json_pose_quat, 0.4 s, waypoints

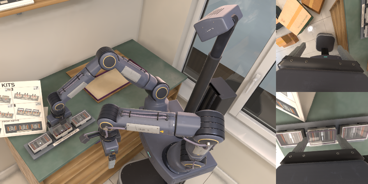R 586 -233 70, 1 -7 -100, -91 -41 2, 100. L 429 119 318, 0 0 -100, 0 -100 0, 110. Base. Camera 574 553 1135, -33 -62 -71, -93 34 13
{"right": {"position": [0.586, -0.233, 0.070], "rotation": [0.027, 0.840, -0.541, 0.022], "gripper": 0.100}, "left": {"position": [0.429, 0.119, 0.318], "rotation": [0.000, -1.000, 0.000, 0.001], "gripper": 0.110}, "base": [0.000, 0.000, 0.000]}

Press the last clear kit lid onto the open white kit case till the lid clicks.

{"right": {"position": [0.585, -0.233, 0.066], "rotation": [0.026, 0.841, -0.540, 0.022], "gripper": 0.090}, "left": {"position": [0.430, 0.118, 0.318]}}
